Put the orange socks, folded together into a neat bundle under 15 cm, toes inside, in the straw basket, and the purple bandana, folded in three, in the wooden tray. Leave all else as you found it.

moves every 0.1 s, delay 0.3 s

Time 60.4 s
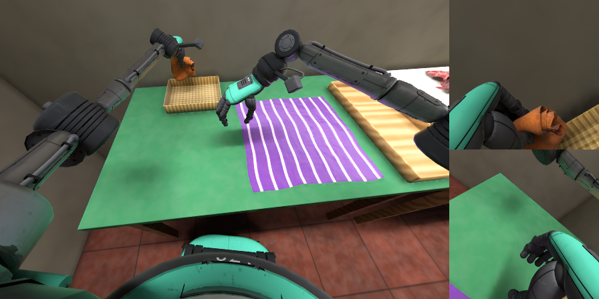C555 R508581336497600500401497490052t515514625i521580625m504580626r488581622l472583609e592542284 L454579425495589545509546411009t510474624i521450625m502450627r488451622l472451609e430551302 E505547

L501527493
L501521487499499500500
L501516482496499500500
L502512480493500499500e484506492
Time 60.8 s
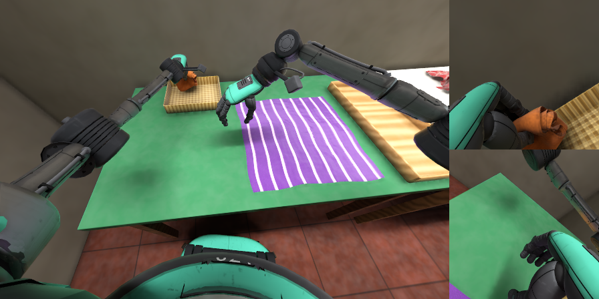C555 R508581336497600500401497490052t515514625i521580625m504580626r488581622l472583609e592542284 L454594425495585552508552415009t510473624i521450625m502450627r488451622l472451609e431558299 E505547

L502511479491500499500
L502512480490500499500
L502513482490500498500
L501511487491500498500
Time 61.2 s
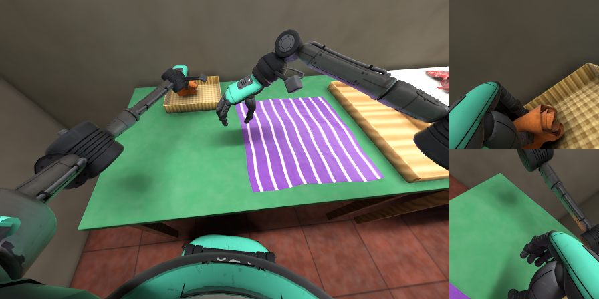C555 R508582336497600500401497490052t515514625i521580625m504580626r488581622l472583609e592542284 L455601418495589546509546412009t510474624i521450625m502450627r488451622l472451609e427563296 E505547

L501510491492500499500t510453479i497525487m503515492r500506497
L501506495495500500500t508464487i498513494m502504496r499497499l498493501
L501502498497500500500t506490498i500489501m500485500r499480502l497481502
L500501500t505510500i501471500m500474499r500470501l500469500
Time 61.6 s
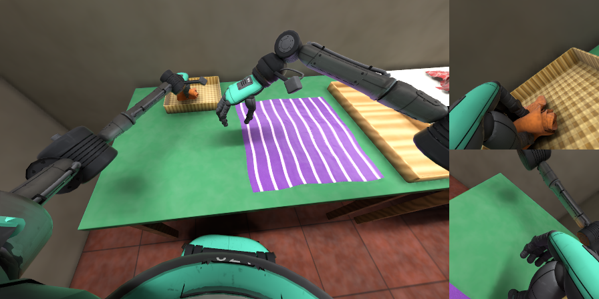C555 R508582336497600500401497490052t515514625i521580625m504580626r488581622l472583609e592542284 L455607410497594533509533406009t510474624i521451625m503450626r488451622l472451609e423565294 E505547

L500500501t505517500i503471499m501478499r500477499
L500499501t503519500i503476497m502480498r502489498
L500499501t501510499i501490499m501490499r501494498l502494499
L500499501t500501500i500499500m500496500
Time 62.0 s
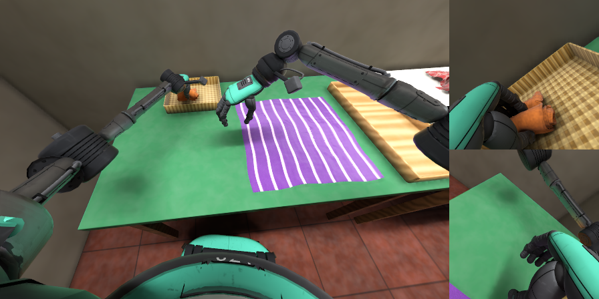C555 R508582336497600500401497490052t515514625i521580625m504580626r488581622l472583609e592542284 L456608409497596529509529405028t514475624i520433626m503432626r487429624l470428611e423564294 E505547

L500498501
Ll500499500
L499498500
L500493499t500499500i500501500
